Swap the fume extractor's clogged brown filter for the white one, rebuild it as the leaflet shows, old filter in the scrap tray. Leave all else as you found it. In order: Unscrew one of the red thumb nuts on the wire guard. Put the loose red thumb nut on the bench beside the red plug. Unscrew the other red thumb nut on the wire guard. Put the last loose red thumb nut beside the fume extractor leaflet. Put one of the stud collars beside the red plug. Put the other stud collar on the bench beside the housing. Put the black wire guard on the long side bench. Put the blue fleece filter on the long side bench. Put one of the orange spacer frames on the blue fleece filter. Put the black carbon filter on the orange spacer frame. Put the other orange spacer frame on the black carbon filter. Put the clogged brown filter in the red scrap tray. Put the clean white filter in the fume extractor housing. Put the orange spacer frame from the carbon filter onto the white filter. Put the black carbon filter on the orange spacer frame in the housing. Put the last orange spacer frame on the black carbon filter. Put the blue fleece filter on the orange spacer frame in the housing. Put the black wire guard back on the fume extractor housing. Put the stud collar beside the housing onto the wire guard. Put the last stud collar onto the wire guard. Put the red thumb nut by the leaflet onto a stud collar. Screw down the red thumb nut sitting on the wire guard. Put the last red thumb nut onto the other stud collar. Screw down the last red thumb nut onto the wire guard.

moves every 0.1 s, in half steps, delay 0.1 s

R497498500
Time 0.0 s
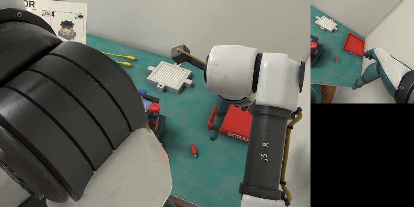C543 R549617371500600500559500580096t515488623i521606624m504606625r487607622l472604602e535610284

hold
Ri501500500r500489501l500498501
Ri502500500m501500500r500458494l502476507
Rm502500500r502436467l506446496
Rm502500500r503447447l507438468
Ri501500500r502475452l504461454
Rl501488464
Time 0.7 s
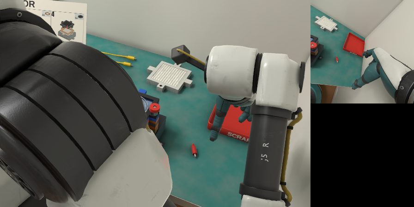C543 R549617371500600500559500580096t515488623i523606624m506606625r489543592l477552599e535610284

Rl501500483
Rt500501500i500499500m500499500r500500498l501500495
R498496503t500512501i500485501m500488500l501500496
R498494503i500485501
Rt500514501i500487500m500488500
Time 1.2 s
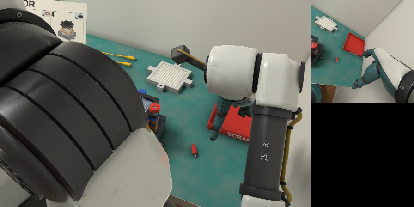C543 R549617371500600500559500580096t515491624i524601625m506604625r490540567l479539561e535610284

Rt500512500i500489500m500488500
Rt500513500i500488500m500488500
Rt500513500i500488500m500488500
Rt500512500i500489500m500488500
Rt500510500i500495500m500489500
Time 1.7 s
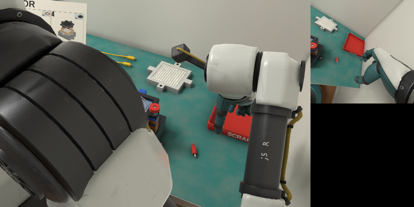C543 R549616371500600500559500580055t515512624i524579625m506583625r490540566l479539559e535610285

Rt500502500i500496500m500495500
R496496502t500502500m500497500
Rt500502499i500497499m500498499r500501499
Rt501513498i499493499m500493498r500501498l500500498
Rt500505499i500497499m500497499r500500499l500499500
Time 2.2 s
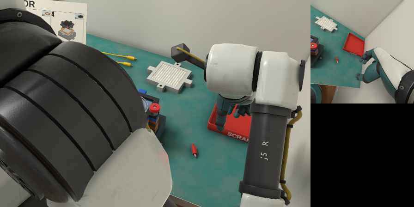C543 R548616371500600500559500580038t515520624i524572625m506573625r490540566l479539559e535610285

Rt501511498i500495499m500494499r500500498l500500498
Rt499494501i501504501m500503501r500500501l500500501
hold
B499504501
B497511504
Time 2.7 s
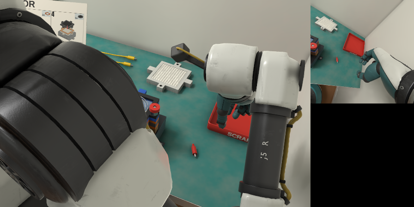C543 R548616371500600500559500580031t515525624i524571625m506570625r490540565l478539559e535610285

B496519506
B494526508
B492533510
B490539513
B489545515
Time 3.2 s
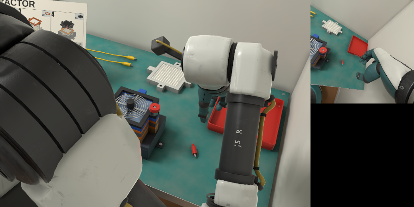C543 R538616378500600500558500582035t515521624i524572625m506572625r490540566l478539559e525611292

B487550517
B486554518
B485557519
B485560520
B484563520
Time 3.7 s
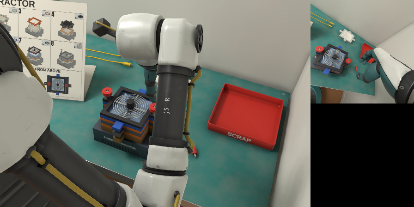C543 R509616392500600500553500585036t515521624i524572625m506572625r490540566l478539559e503611306

B484564521
B484563521
B485561520
B485559519
B485557519
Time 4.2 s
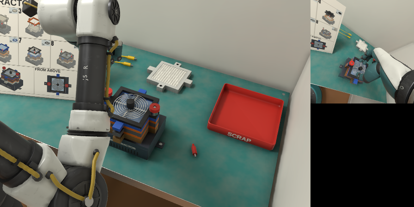C543 R473616409500600500546500589036t515521624i524572625m506572625r490540566l478539559e473610321

B486553518
B488548516
R497496500 B489543514
B491537512
B492531510
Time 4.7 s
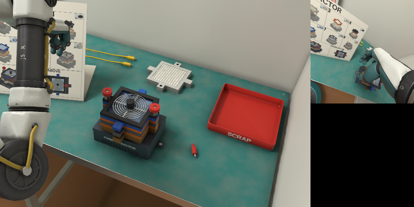C543 R442616419500600500541500591036t515521624i524572625m506572625r490540566l478539559e449610332

B494523508
B496516505
B498508502
hold
hold
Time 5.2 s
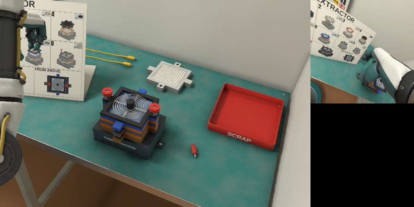C543 R429616423500600500539500592036t515521624i524572625m506572625r490540566l478539559e438610336

hold
hold
hold
hold
R497498500
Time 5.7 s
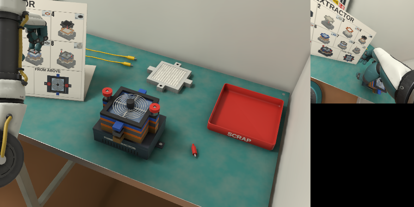C543 R430616423500600500539500592036t515521624i524572625m506572625r490540566l478539559e437611336

R497498500500500503500
R494500501501502506500
R488500503503502510500
R480500503503504512500
R478498504504504518500
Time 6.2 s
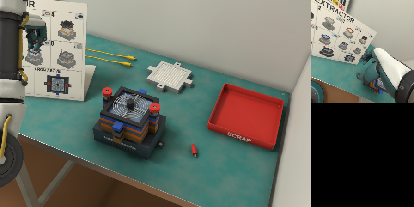C543 R429616423496600501539501592036t515521624i524572625m506572625r490540566l478539559e438610336

R474498506505506521500
R472498505505506523500
R467496506505508528500
R465494504505508531500
R462492505506510536500
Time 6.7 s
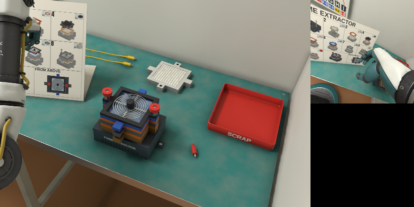C543 R422616424478597506544505590036t515521624i524572625m506572625r490540566l478539559e437610334

R462490505506512539500
R459488505503514544500
R458484504501516547500
R458478504500518552500
R459474505499520556500
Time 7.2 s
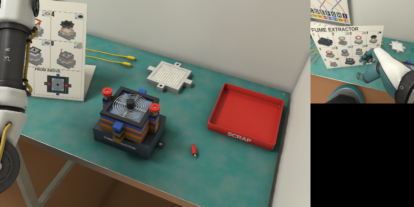C543 R412613426447584513549518585036t515521624i524572625m506572625r490540566l478539559e437610332

R460470504499520560500
R465464504496522564500
R470458503491524567500
R477454505488526572500
R483452507485528576500
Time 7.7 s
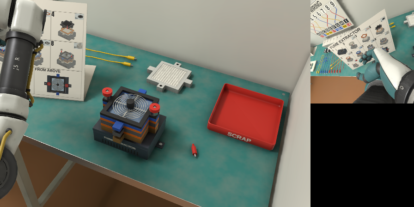C543 R402604427415548524548546575036t515521624i524572625m506572625r490540566l478539559e437610328

R491448509483528579500
R501446508479528584500
R513446509474528587500
R526448511470528589500
R537452514467528594500
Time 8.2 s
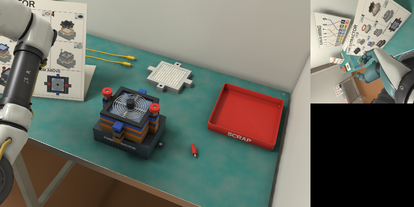C543 R401590430410490544518582555036t515521624i524572625m506572625r490540566l478539559e437609324

R548456515466528596500
R560464516463528599500
R572472517461526603500
R580482515459524606500
R587494516458524607500
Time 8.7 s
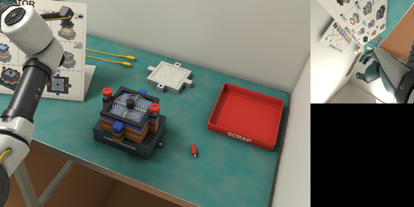C543 R416578434453448572454584530036t515521624i524572625m506572625r490540566l478539559e438608319

R594506513458524610500
R601518511460524614500
R605528508462522615500
R609540506463524616500
R613550504465526618500
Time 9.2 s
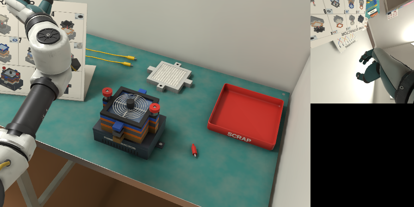C543 R443581437516465592405521524036t515521624i524572625m506572625r490540566l478539559e438607314

R612560501468530617500
R613568500472534618500
R616572499477542614500
R617570498480548606500
R612564499485552593500
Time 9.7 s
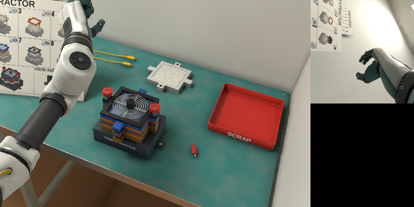C543 R473599437546525585437442551036t515521624i524572625m506572625r490540566l478539559e438606312

R602554499489554578500
R592546499491556567500
R583534498494556557500
R574524496497556549500
R569518493499554543500
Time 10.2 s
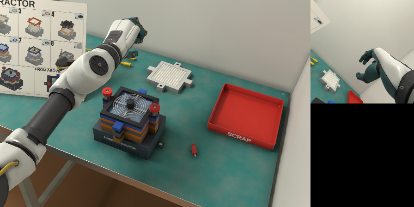C543 R499615434547566559512429569036t515521624i524572625m506572625r490540566l478539559e437609320

R561514487498554540500
R553514484499554539500
R543510481502554536500
R537508480503552534500
R531506478502552531500
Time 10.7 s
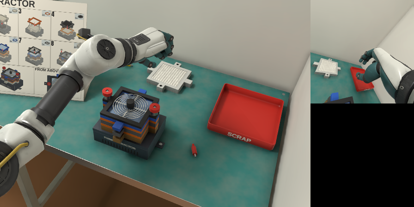C543 R514622430541583538565444551036t515521624i524572625m506572625r490540566l478539559e437611332

R521506478503550530500
R513504478505550528500
R509502477503548527500
R505502476503546524500
R500500476503546524500
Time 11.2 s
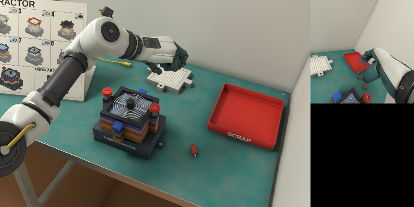C543 R519625424531591526592464515036t515521624i524572625m506572625r490540566l478539559e437610343

R495502477501544523500
R492498477499540522500
R490500476499538519500
R489498475497536518500
R487498476496534517500
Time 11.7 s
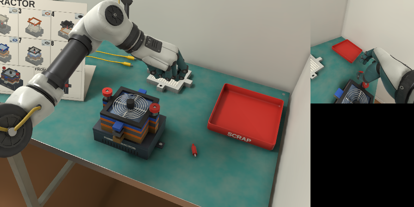C543 R518626417521596518596483479036t515521624i524572625m506572625r490540566l478539559e437608352

R487498476494530515500
R487498476494528515500
R487498476492526514500
R488494479493522513500
R488496479492520511500
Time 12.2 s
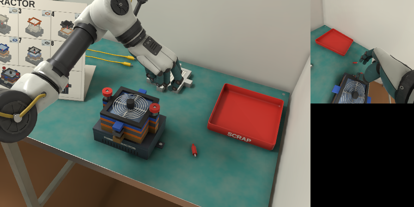C543 R515627411511599509589494455036t515521624i524572625m506572625r490540566l478539559e438606359

R487496481492518511500
R487496483493514510500
R489494485494512508500
R490494486495510507500
R493494490497508505500
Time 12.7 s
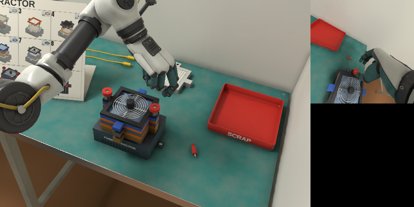C543 R513627407503600502582499443036t515521624i524572625m506572625r490540566l478539559e439604362

R495494494498506503500
R495496497498504503500
hold
hold
R497496498
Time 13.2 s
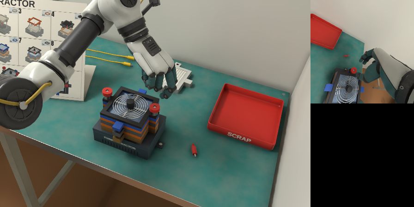C543 R512626405500600500579500439036t515521624i524572625m506572625r490540566l478539559e440603363

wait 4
R497494498
hold
hold
hold
R497512498
R495530497
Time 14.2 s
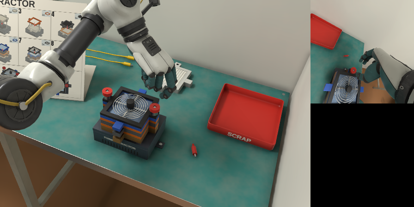C543 R512626405500600500579500439036t515521624i524572625m506572625r490540566l478539559e440603363

R495550497
R497556498
R497552498
R497540498t500505500i500495500m500496500
R498520499
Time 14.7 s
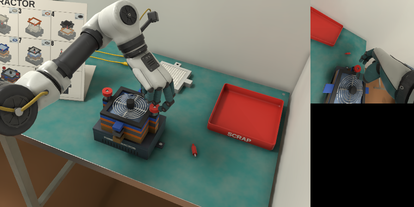C543 R511638404500600500579500439036t515521624i524572625m506572625r490540566l478539559e437605361

R498508499i500495500m500496500
R498500499t500504500i500494500m500496500
R496500499t500504500i500495500m500496500
Rt500499500i500494500m500496500
Ri500499500m500496500
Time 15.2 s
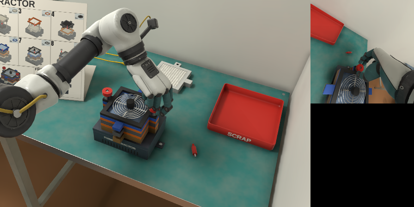C543 R512641404500600500579500439023t515527624i524564626m506566625r490540566l478539559e437606361

R498498499m500498500
Rt501508498i499495498m500498499r500500499
Rt501516496i498491497m500495497r500500497l501500497
Rt501514497i499493498m500496498
Rt501514497i499492498m500495498r500500497
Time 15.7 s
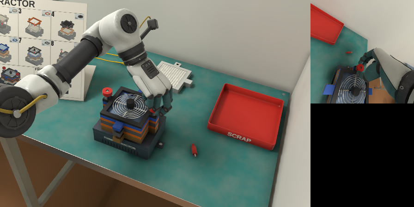C543 R512642404500600500579500439020t515527624i524563625m506563625r490540565l478539559e437606361

Rt501513497r500500497l501501498
Ri498492498l501501498
Rr500500497l501501498
Rr500500497l500500498
hold
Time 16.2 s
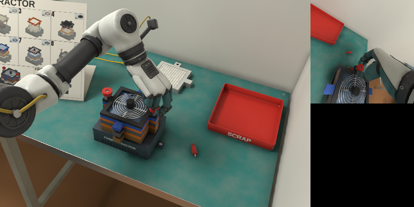C543 R512642404500600500579500439020t515528624i524563626m506563624r490540560l479540554e437606361

R497496498500496500500r500501497l500500498
R496496499500472500500
R497498500500444500500
R498498499501414498500r500501499l500501499
R498498499501392498500t500514496i499491497m500494498
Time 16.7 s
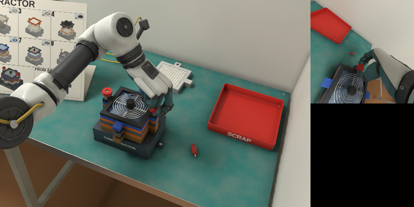C543 R512642404500600500592500460020t515528624i524563626m506563624r490541557l479540552e437608356

R498496499500380500500t500517495i499490496m500493497r500501499l500501499
R498496499500378500500t500519494i498489496r499501499
R497498500502382501500m500493497
R496496499502384501500r499501499
R497496498502396501500
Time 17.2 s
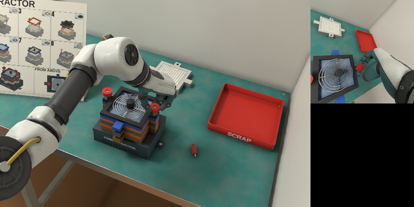C543 R512642405500600499583500556019t515529624i524562625m506563624r490542556l478542551e446603326

R498496499502410501500
R498496499502422501500
R498498499500424500500
R498498499500422500500
R500496497500422500500
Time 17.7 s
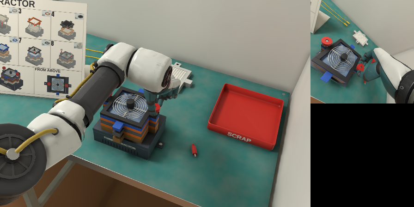C543 R511642404501600500522500597019t515529624i523563625m506564624r489543556l478542551e456589318

R500496497499418502500
R500498497499414502500
R498496499499418502500t500513497i499491498m500493498
R497496500500456500500t500504499i500497499m500498499
R498496499500500500500t500499500i500501500m500501500
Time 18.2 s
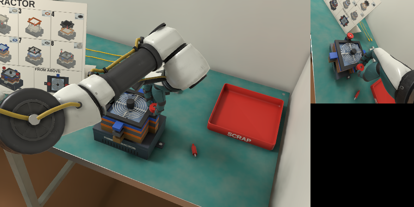C543 R512642405500600500456500590019t515529624i524563626m506564625r489543556l478542551e460588337

R498498496500546500500t500498500i499504500m500504500
R498498496499572502500t500496500i499505500m500506500
R497498498500584500500t500494500i499507499m500507500r500499504l500499504
R497496500500582500500t500496500i500507499m500504500r500499503l500499503
R494496501500582500500i500504500m500502501r500498507l501498506
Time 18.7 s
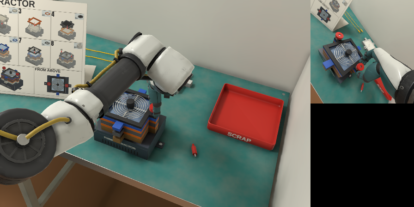C543 R512642404500600500501500600032t515523624i523570625m506571625r490542558l478541553e459588325

R496496502500580500500i500500501r500499504l500499503
R496496502501580498500l500500503
R496498502501582498500i500499500r500500502l500500502
R497498500500588500500
R497498500500602500500r500500502
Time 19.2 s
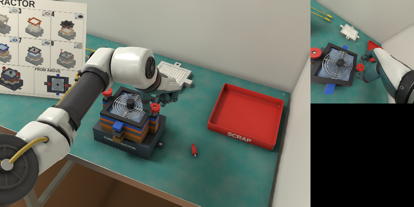C543 R511642404500600500565500576034t515522624i523571626m506572625r490541563l478540558e453594317

R499498502500616500500r500500502l501500501
R499498502500622500500
R499498502497624500500t500504500i500495500m500495500
R496498502497622500500r500500501
R493498503497614500500i500495500m500494500
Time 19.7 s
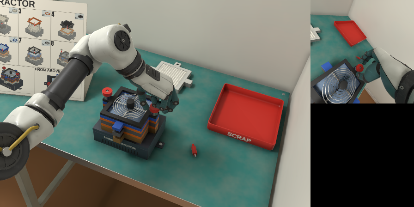C543 R512641404500600501599500488030t515524624i523570625m506569626r490541565l479540559e440609339

R494498501497586500500t500499500i500495500m500494500
R496498499497548500500i500495500m500494500
R497498498499492502500i500495500m500499499
R497498498499446502500t500501500i500499500m500498499
R497496498499408502500t501507499i500497499m500496498r500500499
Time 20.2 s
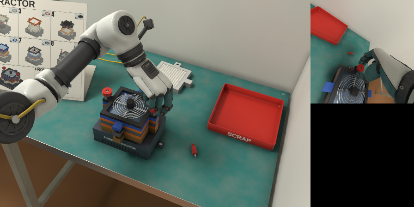C543 R512642404500600501587500450025t515524624i524563626m506564625r490541566l479540559e437607358

R496496499500390500500t501514497i499494498m500493498r500500497l500500498
R496496499500382500500t502520495i499491497m500490497
R496496499500378500500t500518495r500500497l501500497
R497496500500378500500t500518495i499490497m499490496r500500497
R497496500502384501500i498489497m499489496l501501498
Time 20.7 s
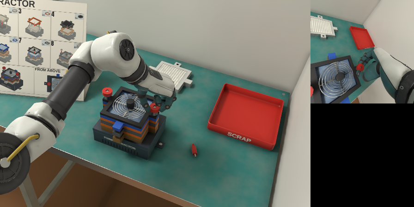C543 R512642404500600499591500542019t517528624i524563625m506562625r490540563l479540557e443606330

R496494499502400501500t499517495r500500497l500500498
R496494499502414501500l500500498
R497496498502420501500m500489495r500501497l500500498
R497496498500422503500
R500496497499422502500r500501497l500501498
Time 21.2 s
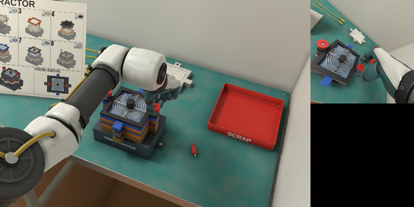C543 R512642405501600500532500595019t516528624i523562626m506562626r490541559l479540553e455590317

R500496497500422500500
R500496497500418500500
R500496497500414500500r500501499l500501499
R497496498499420502500
R497496498500448503500
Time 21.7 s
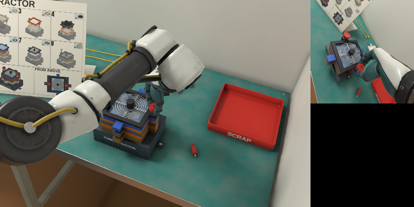C543 R512642405501600500464500593019t516528624i524562626m506562625r490542556l478541551e459588332

hold
Rt498518495i499490497r500501499
hold
Rt498516495i499491497m500490496
R497496498498508499500t500507498i499496499m500495498
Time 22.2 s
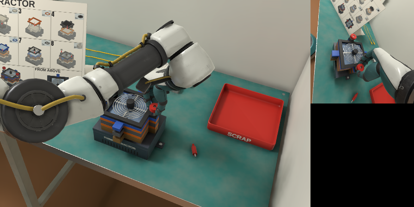C543 R512642405500600501450499587019t516528624i524562626m506562625r490543556l478542551e460587342

R497494498498522499500t501500500i499501500m499500500r500499500
R498494496500544500500t501498500i499503500m500502500
R498496496500568500500t501496500i500505500m500504500
R498496496500582500500t500493500i500509500m500509500r500499504l500499501
R497496498500584500500t499496500i500509499m500508499l501498505
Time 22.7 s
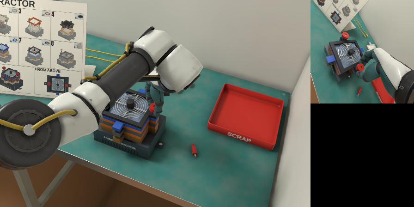C543 R512642404501600500482501598026t516525624i524566626m506566626r490542556l478542551e459588330

R494496501502582501500i500506499r500499507l500499504
R495496504502578501500t499501500i500501500m500501500l501498504
R495496504503580500500i500498500r500499504l501498503
R496498502501582498500l501499503
R497498500500586500500r500500502
